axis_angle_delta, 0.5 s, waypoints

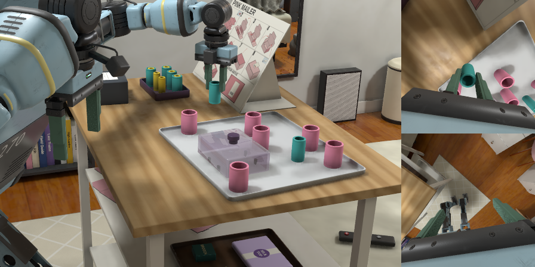R 360 -239 287, 0 0 -100, 0 -100 0, 110. L 375 588 115, 1 1 -100, 97 -24 1, 32. Base. Camera 806 -1110 698, -25 89 -38, 96 28 2

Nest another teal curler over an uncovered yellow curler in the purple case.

right position: 0.0 0.0 0.1; rotation: -0.14 -0.95 -0.29 0.1
left position: -12.1 10.1 2.4; rotation: -0.47 0.74 -0.48 0.6; gripper: 3.0
base: 0.0 0.0 0.0
